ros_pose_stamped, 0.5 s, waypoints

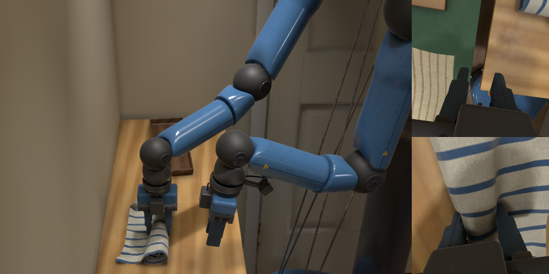R 556 26 18, 0 0 -100, 97 -22 0, 38. L 467 220 142, 17 -4 -99, -23 -97 0, 30. Base. Camera 726 1160 978, -21 -83 -52, -97 24 1
right_pose: {position: {x: 0.5558, y: 0.0259, z: 0.0183}, orientation: {x: -0.782, y: -0.623, z: -0.001, w: 0.000}}
right_gripper: {position: 0.0377}
left_pose: {position: {x: 0.4671, y: 0.2204, z: 0.1423}, orientation: {x: 0.990, y: -0.114, z: 0.085, w: 0.011}}
left_gripper: {position: 0.0298}
base: {forward: 0.0000, left: 0.0000, turn_left: 0.000}

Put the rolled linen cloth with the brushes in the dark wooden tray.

right_pose: {position: {x: 0.5546, y: 0.0236, z: 0.0756}, orientation: {x: -0.782, y: -0.623, z: 0.001, w: -0.001}}
right_gripper: {position: 0.0320}
left_pose: {position: {x: 0.4672, y: 0.2203, z: 0.1422}, orientation: {x: 0.990, y: -0.114, z: 0.085, w: 0.011}}
base: {forward: -0.0001, left: 0.0000, turn_left: 0.000}
